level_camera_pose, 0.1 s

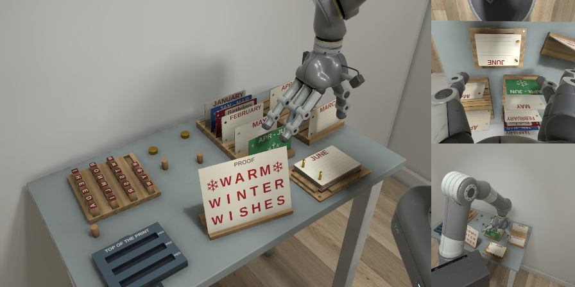R 229 556 827, -2 100 -5, -85 -5 -53, 146, tips 0 -86 176, 30 122 159, 0 84 178, -30 124 157. Base. Camera 692, -1 60 80, 100 2 0
R557639457498600495415495447146t500500500i500500500m500500500r500500500 B500500500

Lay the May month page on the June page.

R547634460495600496416494447146i500503497r500501500
